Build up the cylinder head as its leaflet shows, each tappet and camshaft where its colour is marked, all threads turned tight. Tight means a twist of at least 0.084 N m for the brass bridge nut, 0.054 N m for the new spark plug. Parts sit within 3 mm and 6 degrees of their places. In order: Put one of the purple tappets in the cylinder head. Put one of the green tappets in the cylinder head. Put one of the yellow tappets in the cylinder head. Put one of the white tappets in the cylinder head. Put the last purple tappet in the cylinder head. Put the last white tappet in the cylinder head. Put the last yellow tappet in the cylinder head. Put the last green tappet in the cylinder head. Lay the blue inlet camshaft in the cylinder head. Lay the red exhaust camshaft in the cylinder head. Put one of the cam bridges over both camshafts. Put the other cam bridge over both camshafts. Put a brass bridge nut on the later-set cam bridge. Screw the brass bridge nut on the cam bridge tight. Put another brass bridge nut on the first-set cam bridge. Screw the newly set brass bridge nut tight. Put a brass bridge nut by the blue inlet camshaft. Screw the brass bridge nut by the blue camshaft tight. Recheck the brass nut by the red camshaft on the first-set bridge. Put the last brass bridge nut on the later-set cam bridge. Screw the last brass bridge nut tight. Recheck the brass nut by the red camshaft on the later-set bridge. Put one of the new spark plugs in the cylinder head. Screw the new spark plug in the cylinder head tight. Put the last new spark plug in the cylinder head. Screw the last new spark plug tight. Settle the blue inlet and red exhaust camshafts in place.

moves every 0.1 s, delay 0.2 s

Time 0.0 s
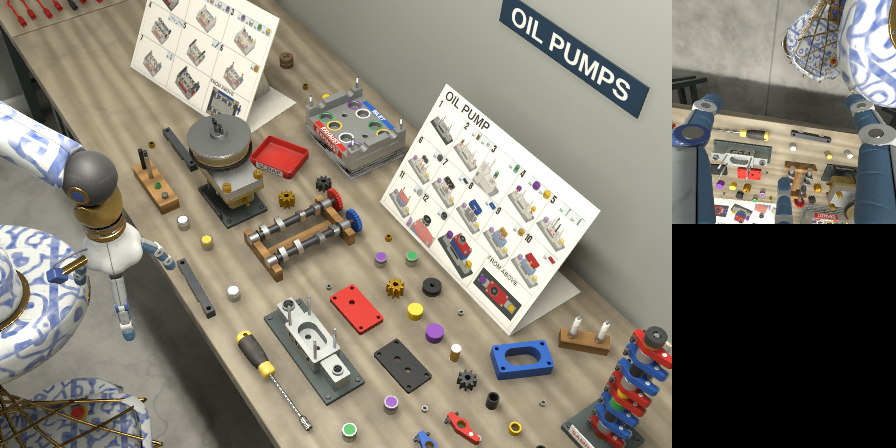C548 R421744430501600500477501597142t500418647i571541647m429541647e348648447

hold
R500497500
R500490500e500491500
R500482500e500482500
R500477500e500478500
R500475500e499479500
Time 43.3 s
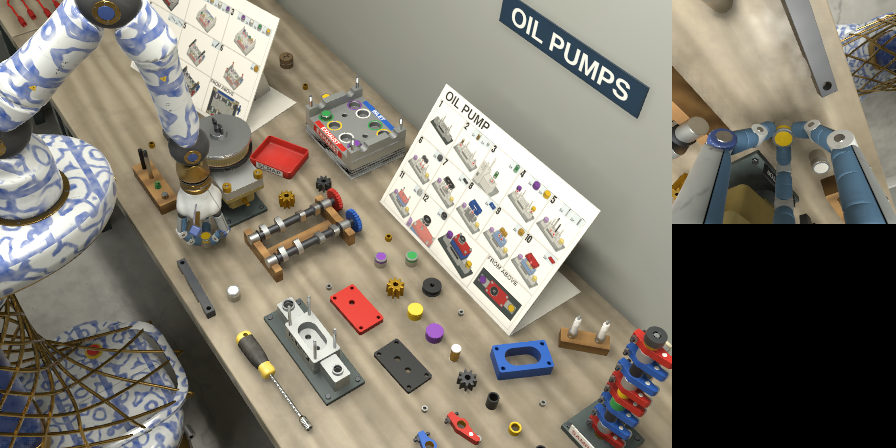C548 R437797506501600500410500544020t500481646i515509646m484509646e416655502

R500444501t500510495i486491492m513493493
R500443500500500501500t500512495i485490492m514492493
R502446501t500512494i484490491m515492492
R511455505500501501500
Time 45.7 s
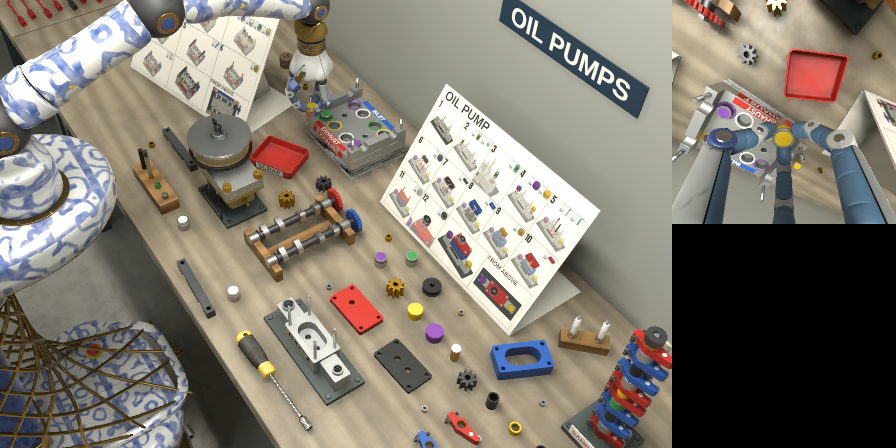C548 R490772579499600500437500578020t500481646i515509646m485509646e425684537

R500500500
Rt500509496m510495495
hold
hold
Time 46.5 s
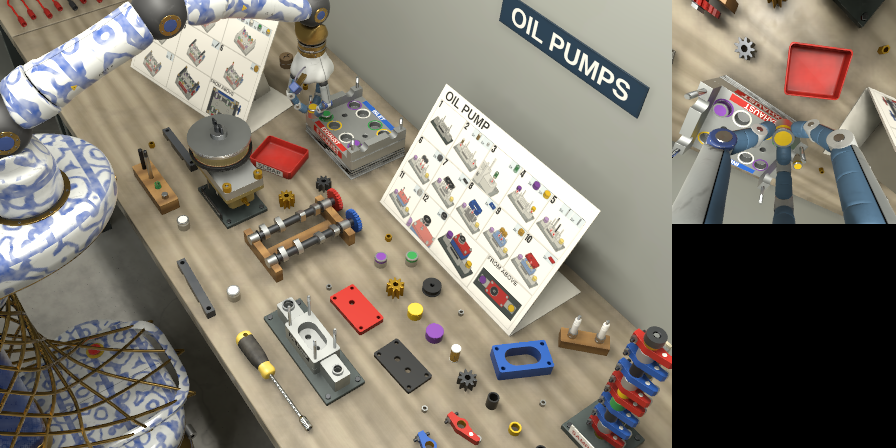C548 R491773581500600500437500578020t500481646i516508646m485509646e426685537

B526500500
B521500500
B511500500
hold
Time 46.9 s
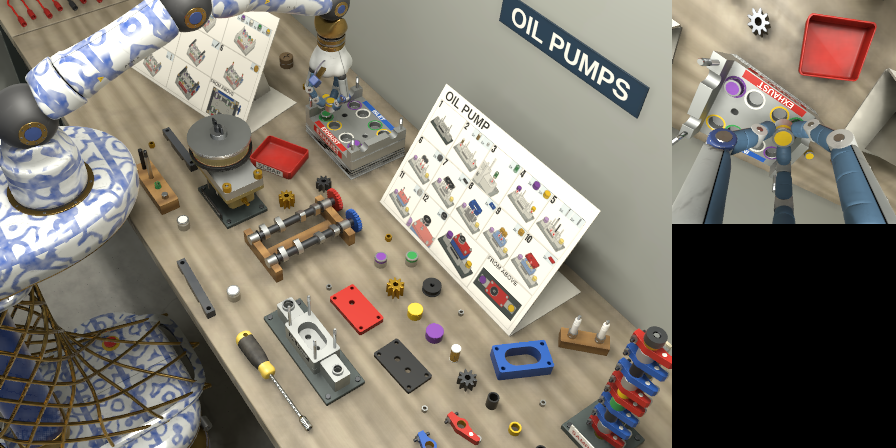C548 R501773587500600500437500578020t500481646i516508646m485509646e435685543

hold
hold
hold
hold
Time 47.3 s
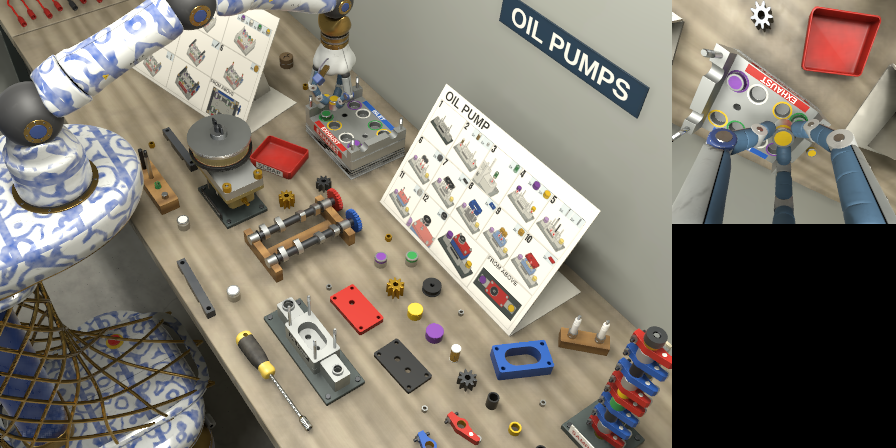C548 R502773588500600500437500578020t500481646i516508646m485509646e438685545

R500500500
R500506500
R500511500
R501514500
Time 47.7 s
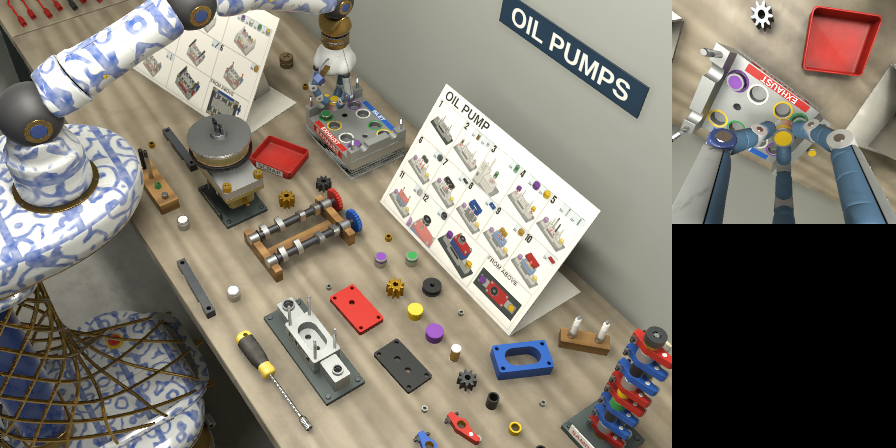C548 R502774588500600500437500578020t500481646i516508646m485509646e438685545

R501515500
R500511500
R500505500
R500502500
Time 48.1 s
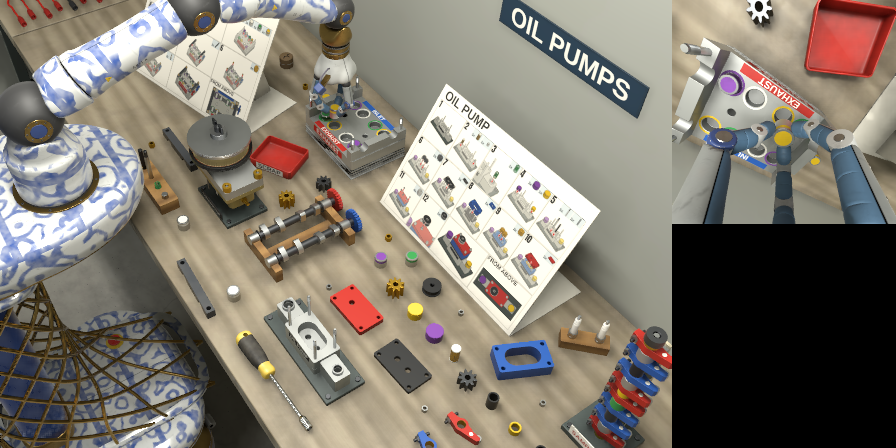C548 R502780588500600500437500578020t500481646i516508646m485509646e439688546

hold
hold
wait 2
R499504499
R499509499
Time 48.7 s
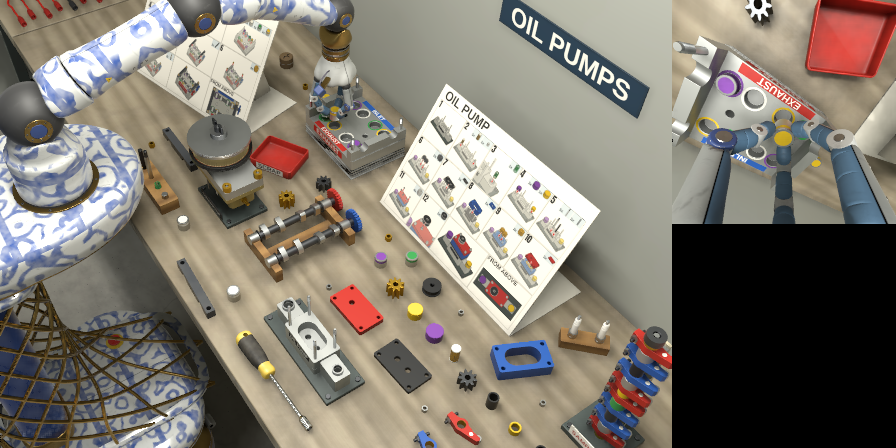C548 R503781588500600500437500578020t500481646i516508646m485509646e439689546

R499512499499500500500m509494495
R499512499
R500510499500500499500
R500508499
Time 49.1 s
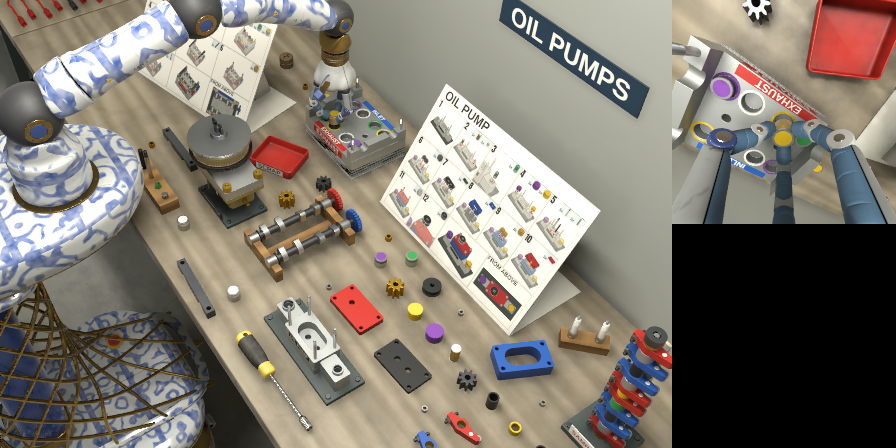C548 R502785587500600500437500578020t500481646i516508646m485509646e439691546

R500506500
R500504500
hold
hold
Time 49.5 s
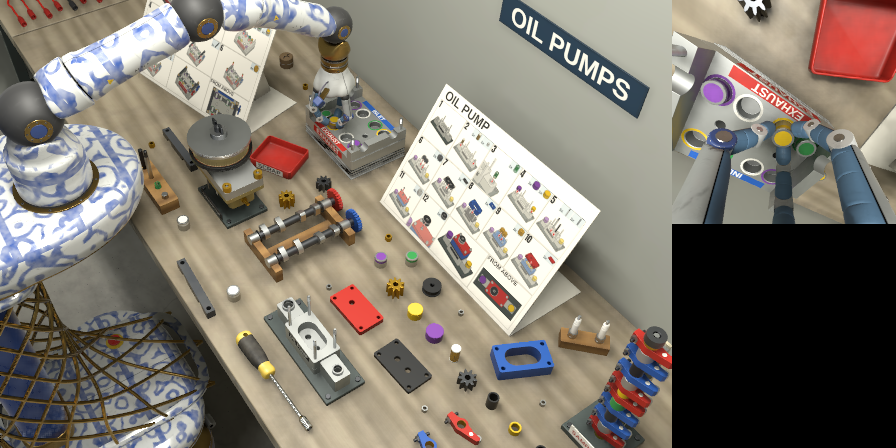C548 R502788587501600500437501578020t500481646i516509646m484508646e440692547

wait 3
Rt500505498i495496498m505497498
Rt500501500i499500500m501500500
Rt500499500i501500500m499500500
Rt500498500i501501500m499501500
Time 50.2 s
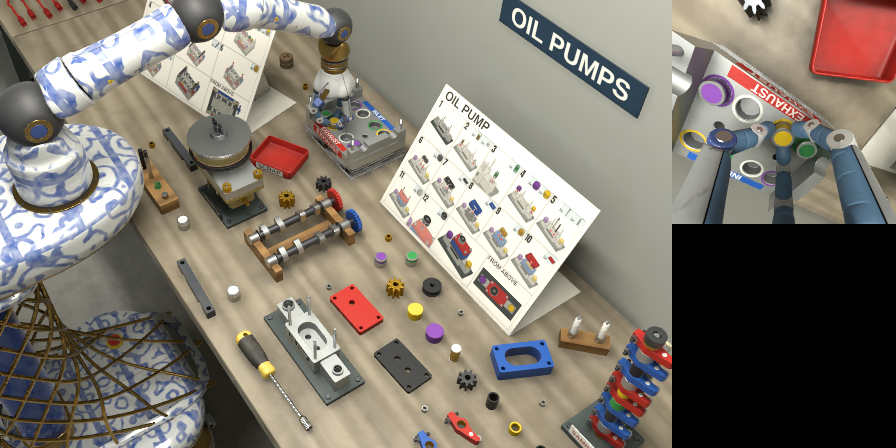C548 R502789587501600500437501578021t500480646i516509646m484508646e440693547

Rt500498499i502501499m498501499
Rt500497499i502501499m498501499
Rt500495500i505503500m495503500
Rt500497500
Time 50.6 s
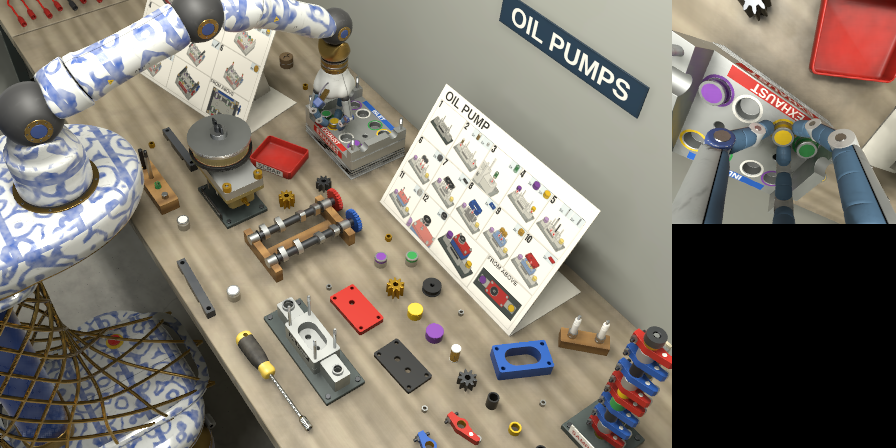C548 R502789587501600500437501578025t500478647i518510647m483509647e440693547

hold
hold
Rm499501500
hold
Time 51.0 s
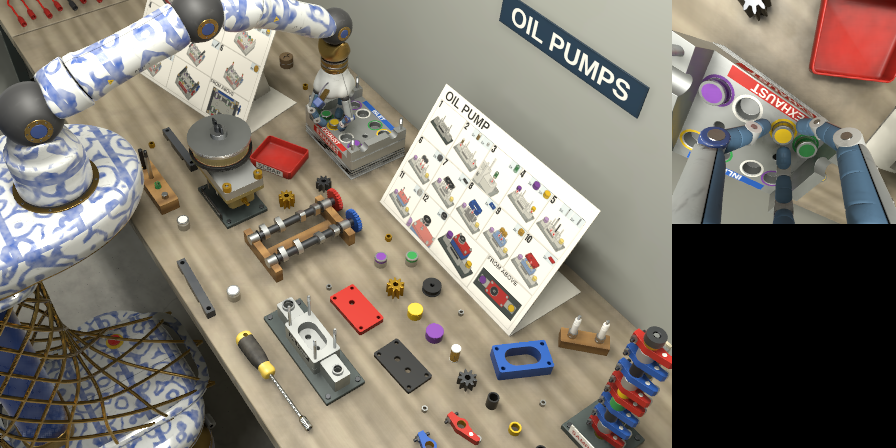C548 R502789587501600500437501578035t500475646i522512647m478512646e440693547

hold
R500492500
R500484498
R500475488
R500469476
R498472460500501501500
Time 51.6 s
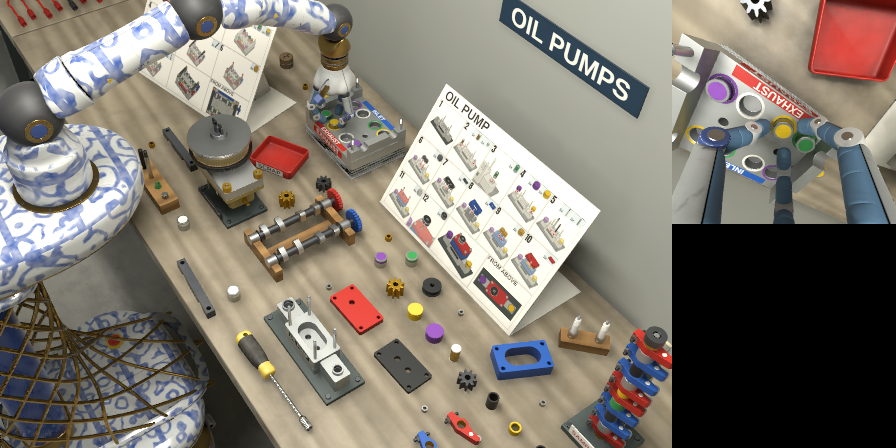C548 R502785587501600500437501578035t500475646i522513647m477513646e439690546

R497478447
R494484441
R491488439500501500500
R487492439500502500500
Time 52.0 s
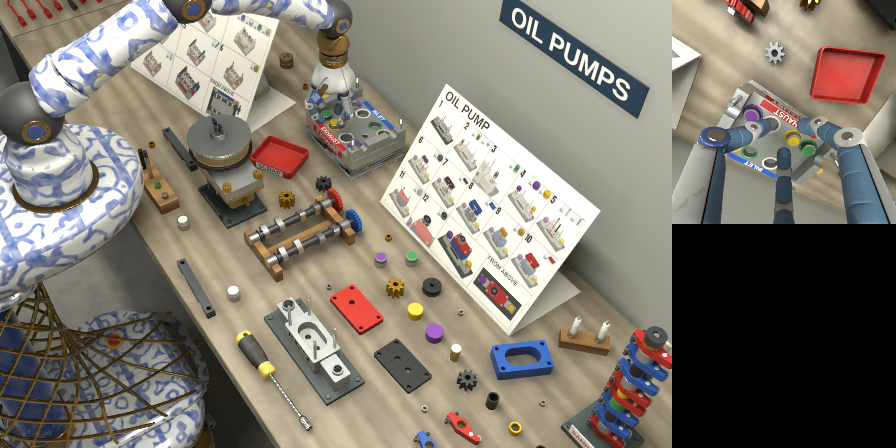C548 R502774571501600500438500578035t500475646i522513647m477513646e437675535

R485495440
R483497441499501501500
R480499441499502501500
R477500442500502501500
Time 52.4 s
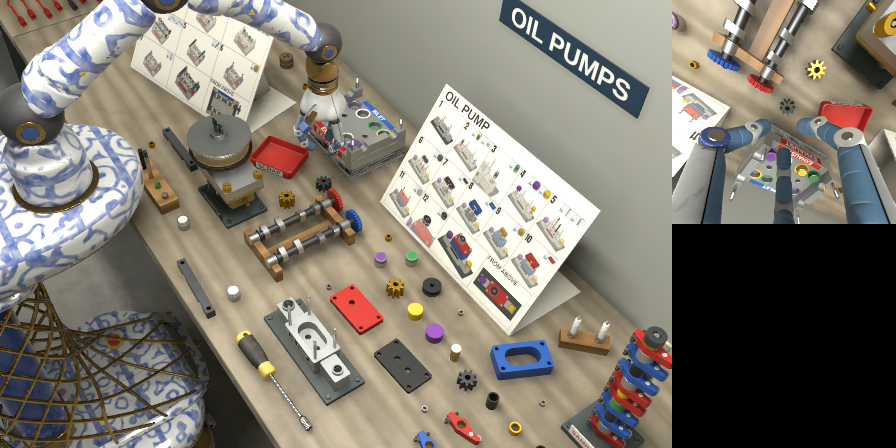C548 R496770544501600501439500580035t500475646i522513647m477513646e432661520

R475502443500502501500
R473504444
R470505446500501500500
R468506448500502500500
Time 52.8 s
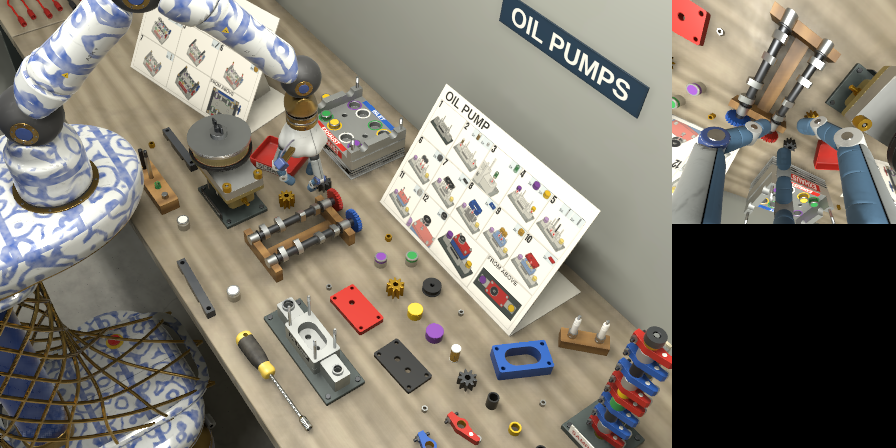C548 R486770517501600501442500581035t500475646i522513647m477513646e426652507

R466509449
R464513451499501501500e490495481
R464516454e493498481
R466520461500501501500e497502479
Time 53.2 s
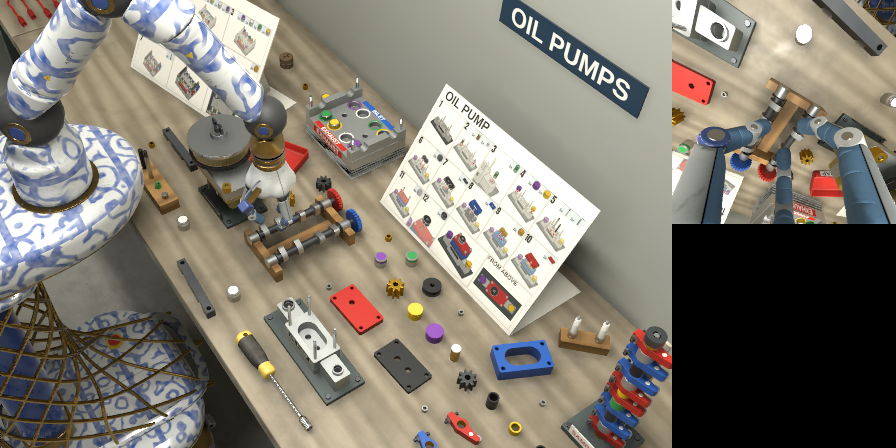C548 R472773494501600501443500582035t500475646i522513647m477513646e419647496

R470523469
R479522481
R488519490
R495514496
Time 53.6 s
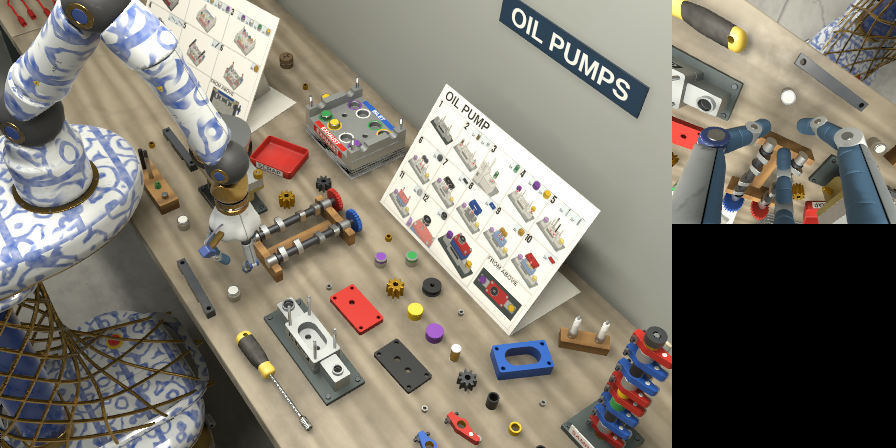C548 R457782476500600501444499583035t500475646i522513647m477513646e418648486

R499508498
hold
R500500500
hold
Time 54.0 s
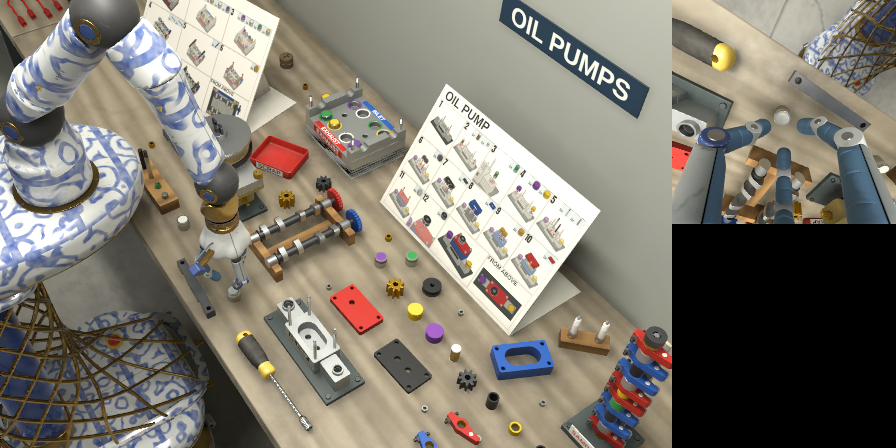C548 R453789473500600501444499583035t500475646i522513647m477513646e421651483

hold
hold
R500505500t500497501i502501500m498501500
R500510500
R501515500
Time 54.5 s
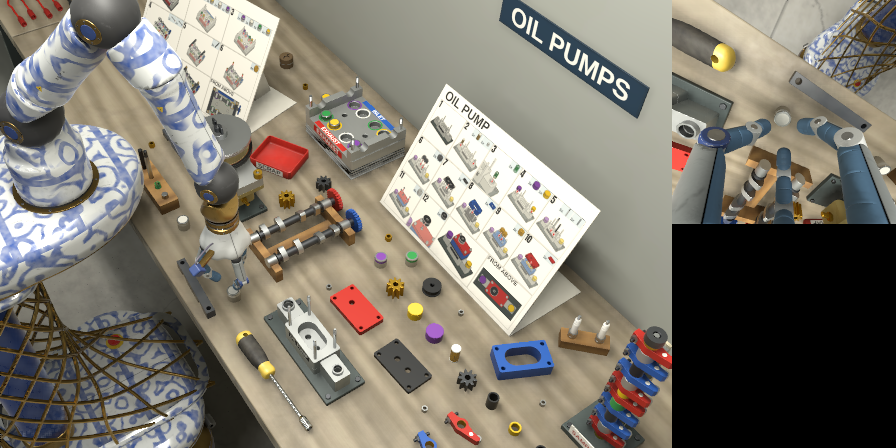C548 R453789473500600500444500583035t500475646i522513647m477513646e421651483

R501519499
R500518499
R500514500
R500509501
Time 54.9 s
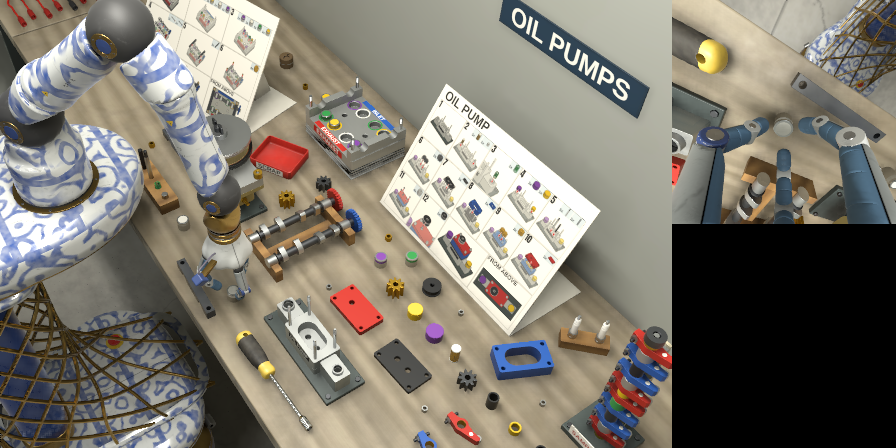C548 R453796473500600501444499583040t500472647i524514647m476514647e426656482

R500505500
R500502500
hold
hold
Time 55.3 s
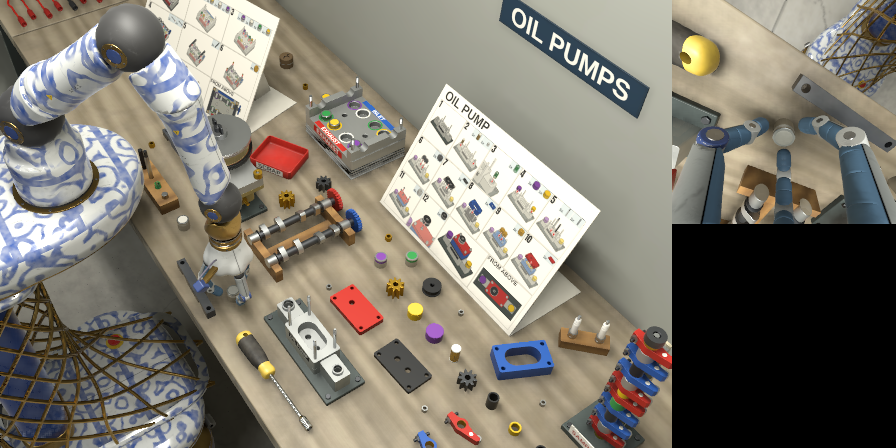C548 R454800473500600501444500583040t500472647i524514647m475514647e429660481

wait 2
Rt500506500i495497500m504498500
hold
Rt500506500i495497500m504498500
R499500501t500506500i495497500m504498500
Rt500506500i495497500m504498500
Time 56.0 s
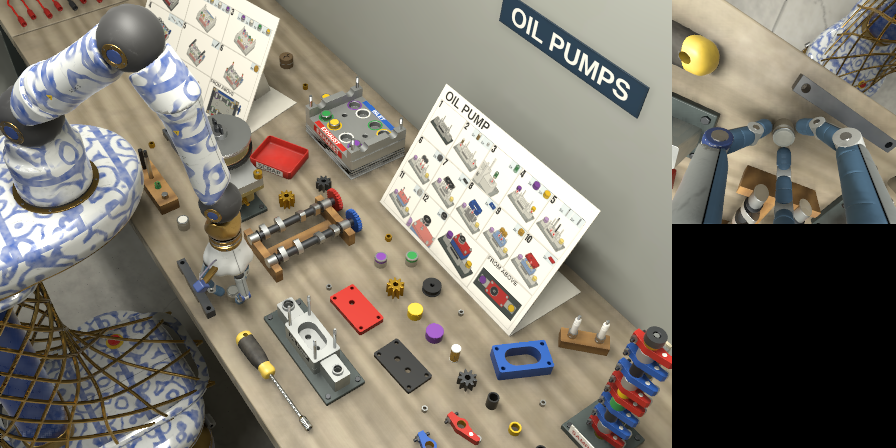C548 R454800473500600501444500583032t500477647i521512647m478512647e429660481

R500500500t500506500i495497500m504498500
Rt500506499i494497499m504498500
Rt500503499i495498498m503498499
Rt500508496i489494494m509494495
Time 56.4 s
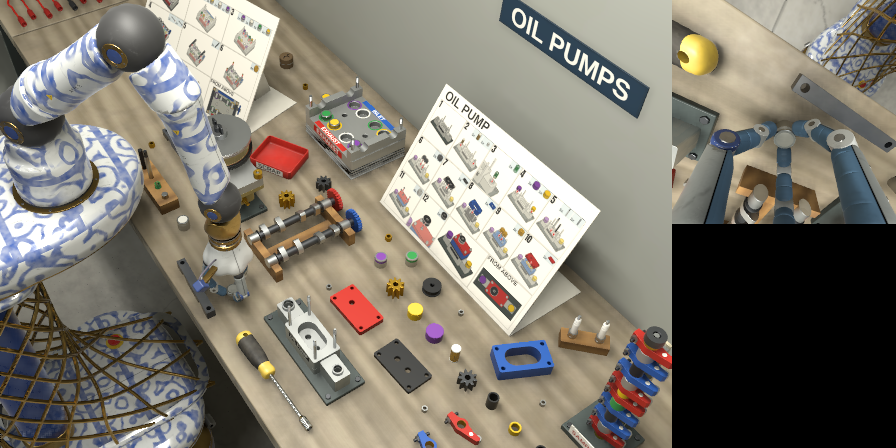C548 R453800473500600501444500583023t500482647i517509648m481511647e429660481

Rt500512493i484490490m515491491
Rt500514493i483490490m517490491
Rm517491491
Rt500512494
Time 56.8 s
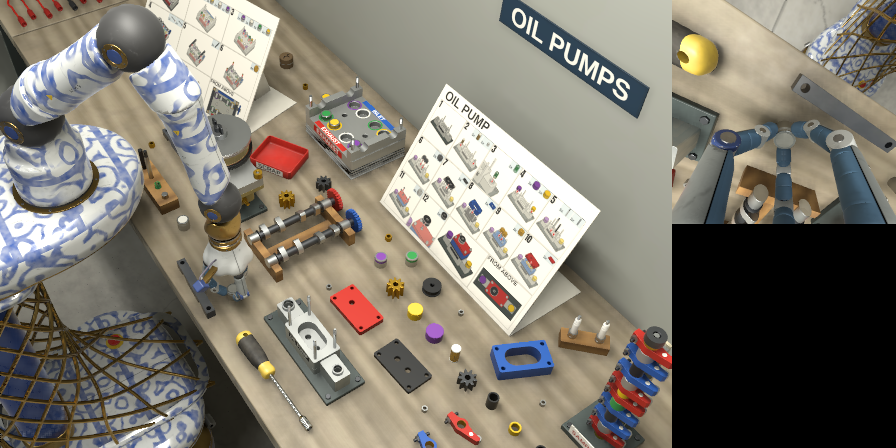C548 R453800473500600501444500583020t500484646i515509647m482510646e429660481

Rt500508496i488493494m512494495
hold
hold
Rt500509496
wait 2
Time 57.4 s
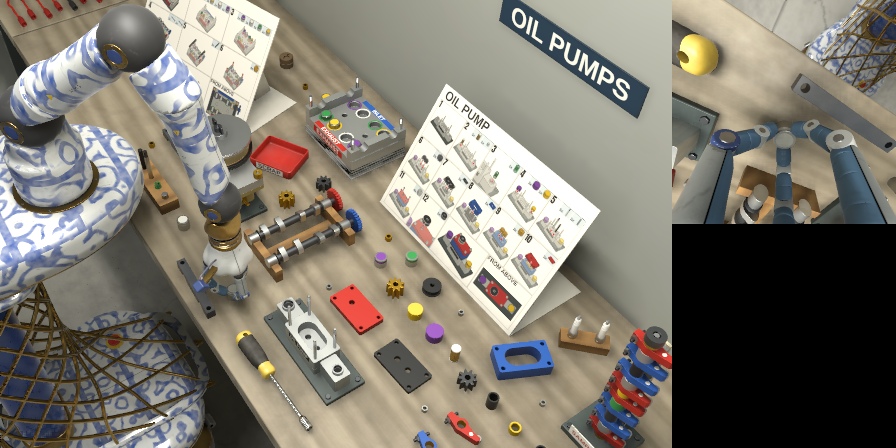C548 R453800473500600501444500583020t500483646i515509647m482510646e429660481

R500492500
R501484501
R504476508
R508469516500499500500
R515468528500497500500m513494494
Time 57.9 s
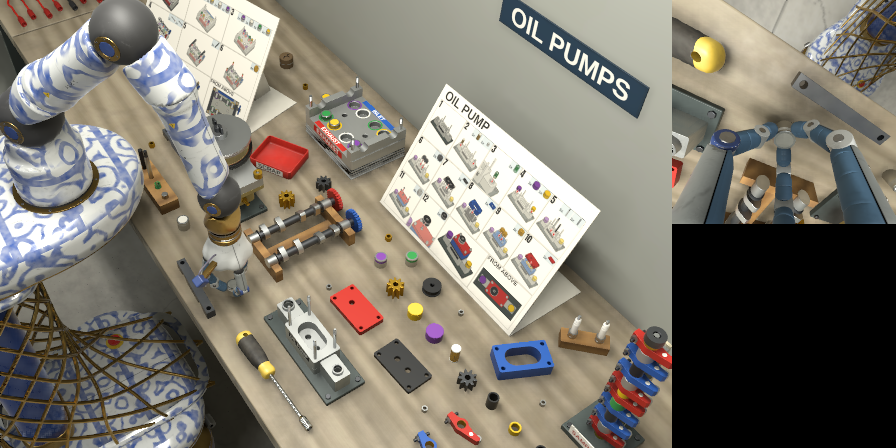C548 R454795474500600501444500583020t500483646i515509647m482510646e427657482

R521470539500495500500t500511495i486492492m515493492
R525475546500492500500t500512494i484491491m516492491
R527479549500491501500i484490490m517492491e500496528
R527483549500490501500e504500526
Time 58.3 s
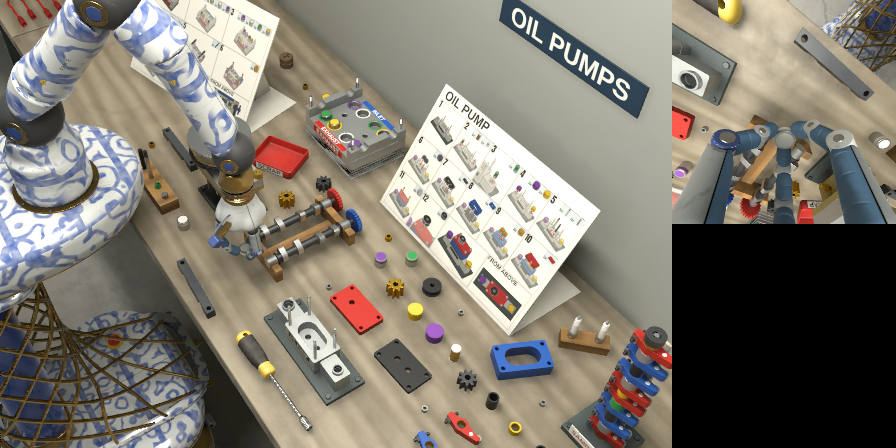C548 R461782488501600500439500580020t500483646i515509647m483510646e420649491

R527486550501488500500e506503522
R528487551501487500500
R527489551501487500500
R528491551501487500500
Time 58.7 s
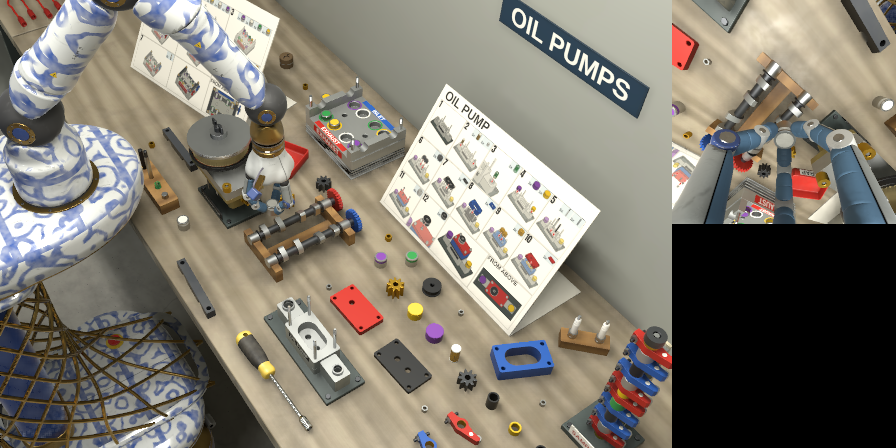C548 R474774510500600500427500568020t500484646i516508646m483510646e422648503

R528492551500487500500
R528494551500487500500
R528496551501487500500
R528498551501488500500
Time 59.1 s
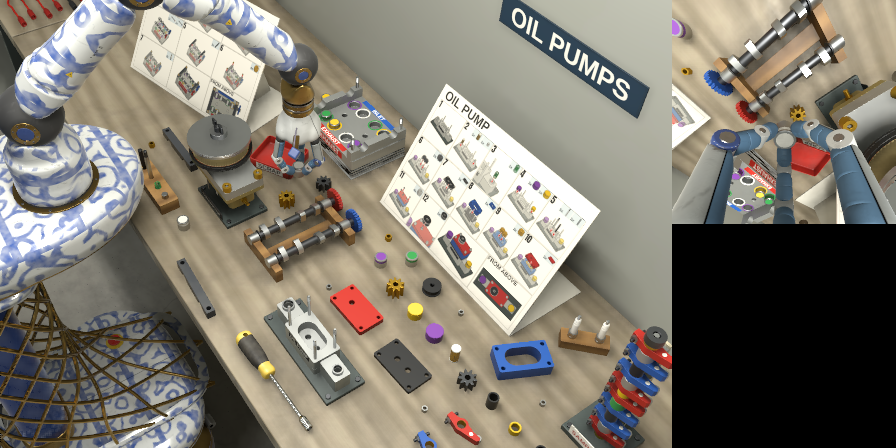C548 R486770533499600500415499552020t500484646i516508646m483510646e427654512

R528500552501489499500i483491491
R528503552501491499500
R528507550501492499500
R524513544501494499500
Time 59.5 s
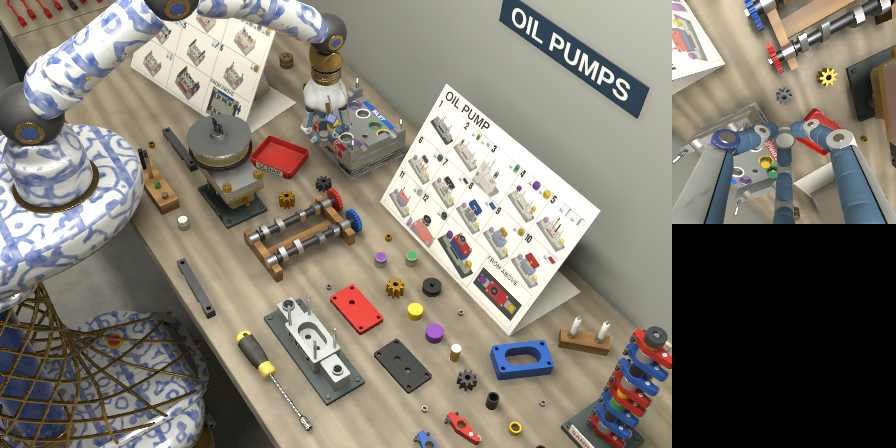C548 R499770557498600500407498536020t500484646i516508646m483510646e436665522

R519518535501497499500
R513520522
R508518511500499499500
R503513504t500510496i485493492m514492493
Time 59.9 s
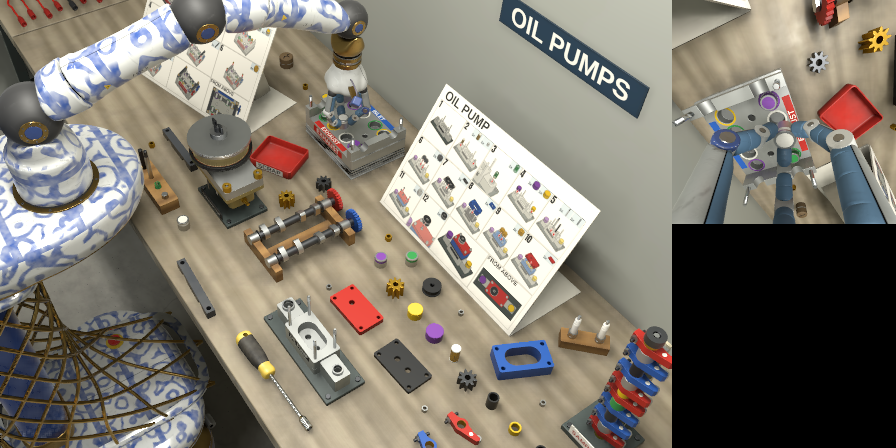C548 R508776574498600501404498529020t500484646i516508647m483510646e443685534

R501507501t500508497i487494494m511494495
hold
hold
R500500499
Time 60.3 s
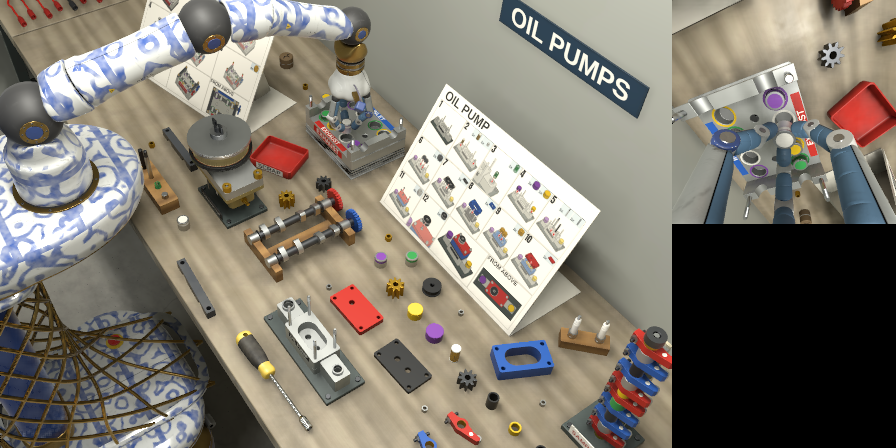C548 R510781576498600500404498528020t500483647i516509647m483510646e444692537

hold
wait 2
R500504500
R500508500
R500511500500500499500
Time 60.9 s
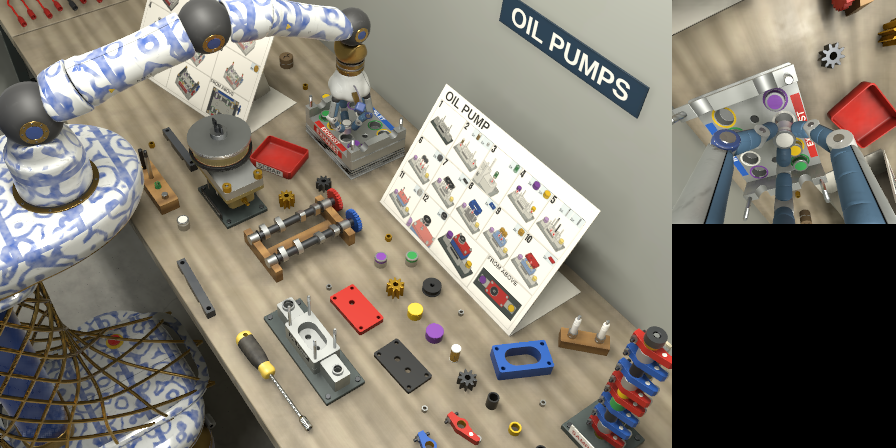C548 R510782576499600500404499528020t500483647i516509647m483510646e444691537

R500512500
R499510500
R500507500
R500505500
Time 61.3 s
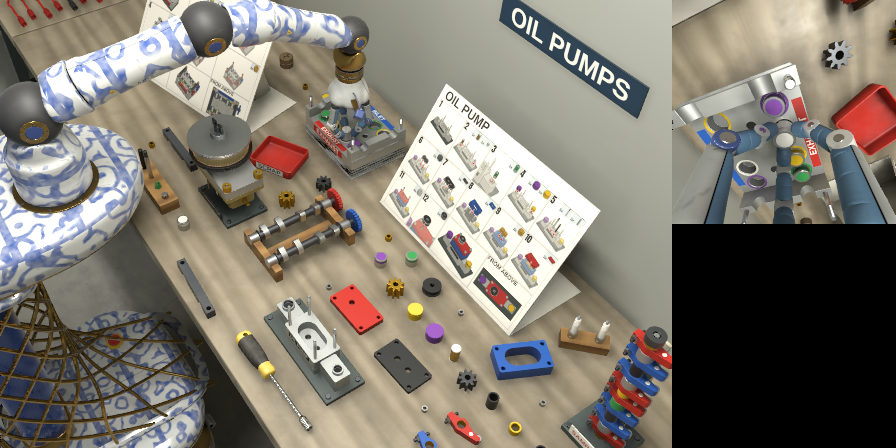C548 R510787576499600500404499528020t500483647i516509647m483510646e445694537

R500504500
hold
hold
hold
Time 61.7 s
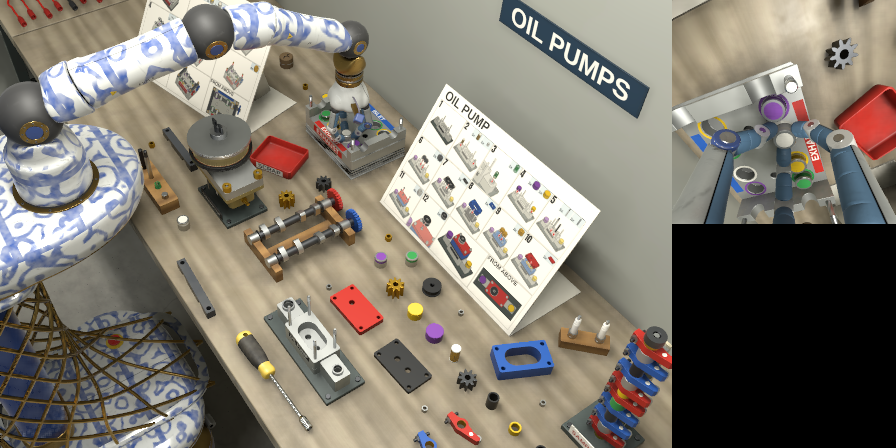C548 R509789576499600500404499528020t500483647i516509647m483510646e445695537

hold
R500499500499500500500
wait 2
Rt500507497i491495495m509496496
Rt500502499i497498499m503499499
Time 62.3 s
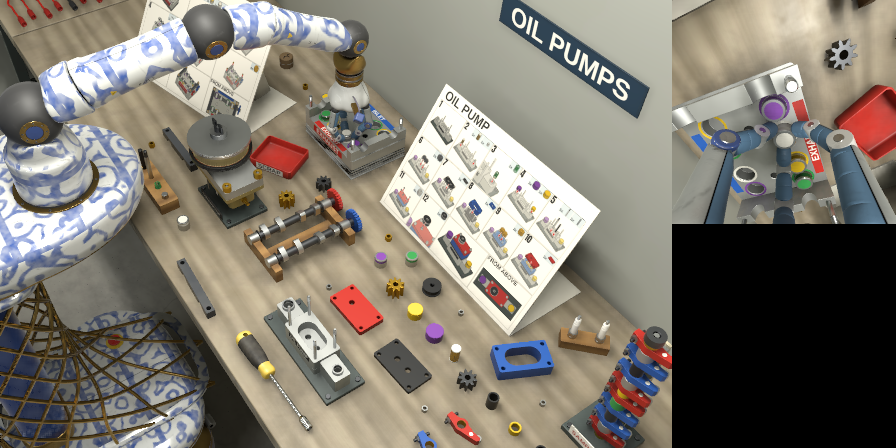C548 R510789576499600499404500528020t500483647i516509647m483510646e445695538

Rt500499500i501500500m499500500
Rt500498500i501501500m499500500
Rt500498500i501501500m498501500
Rt500498500i502501500m498501500
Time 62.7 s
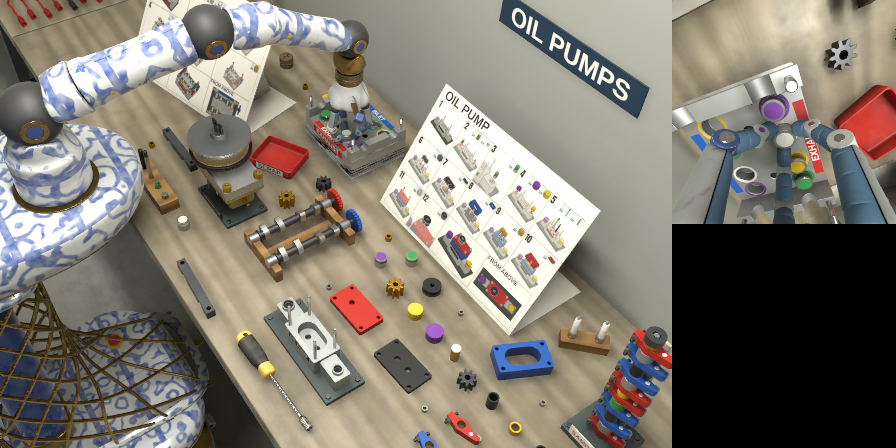C548 R510789576499600499404500528023t500482647i517509647m481511647e445695538

Rt500494500i505503500m495503500
Rt500494500
Rt500495500m498502500
hold
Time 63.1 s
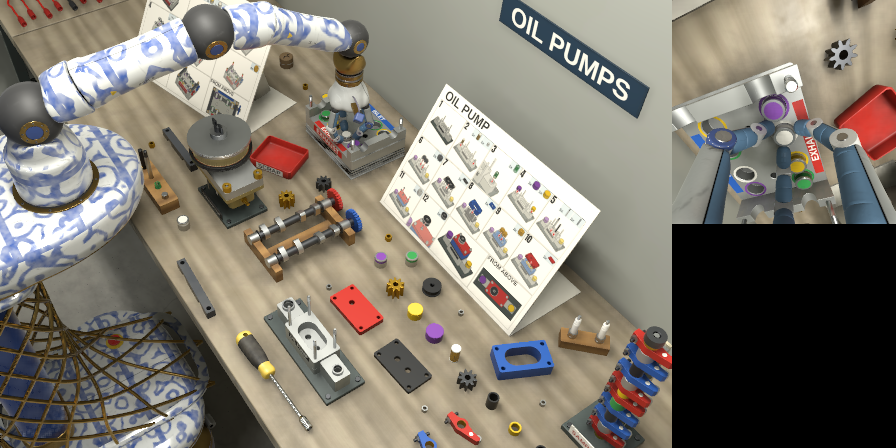C548 R510789576499600499404500528030t500478647i520511647m478512647e445695538

Rm501500500
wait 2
R500493500
R500483499
R501471494501501500500
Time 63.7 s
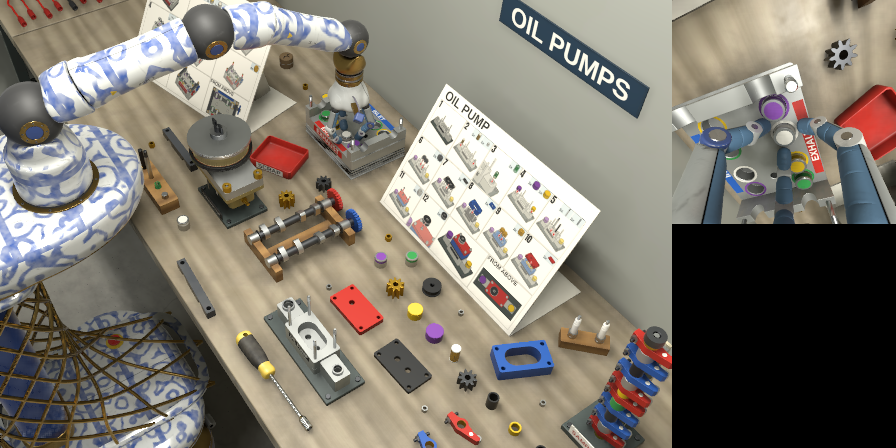C548 R509789576499600499404500528035t500474647i522513647m477513647e445695538

R503463487501502500500
R506464472500504501500
R510470457501506502500
R513483446501507502500
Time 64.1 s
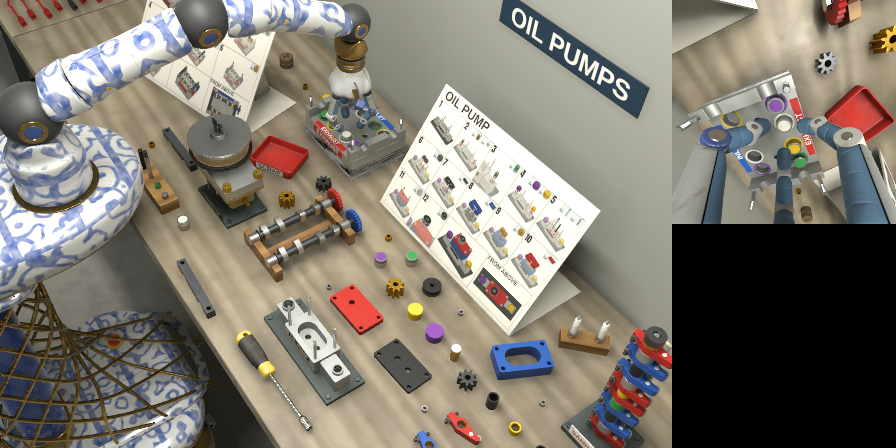C548 R511775572500600500405500530035t500474647i522513647m477513647e444687535

R514497443501508502500
R514510448501507502500
R511518457501505502500
R507521471500503501500
